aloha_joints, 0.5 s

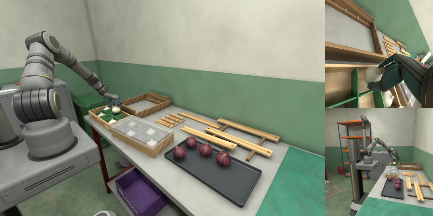R joints -69 42 -25 95 -27 51 111, 429 270 844, 0 0 -100, 73 -69 0, 29, tips 13 11 104, 12 67 105, 5 38 52. Torso joints 522. Base. Camera 43 -596 1204, 62 69 -38, 73 -68 -4
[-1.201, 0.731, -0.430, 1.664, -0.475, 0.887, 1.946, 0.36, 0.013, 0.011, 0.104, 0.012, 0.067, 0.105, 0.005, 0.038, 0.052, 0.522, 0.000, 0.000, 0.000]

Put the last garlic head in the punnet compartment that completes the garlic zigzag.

[-1.197, 0.821, -0.422, 1.657, -0.471, 0.819, 1.993, 0.17, 0.014, 0.025, 0.102, 0.014, 0.053, 0.103, 0.005, 0.037, 0.053, 0.522, 0.000, 0.000, 0.000]
